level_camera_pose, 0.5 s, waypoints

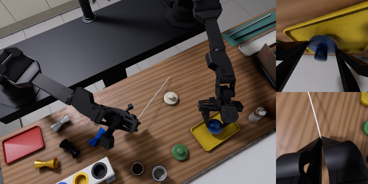R -63 776 278, 50 85 17, 77 -34 -54, 1. L 242 788 258, -4 85 -52, 100 2 -4, 59. Camera 826, -6 88 46, 100 7 0
R484694319550585517577466446001 L561697315496585448600502496059

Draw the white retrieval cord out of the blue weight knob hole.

R484699319550585517577466446000 L561701314496585447600502496055
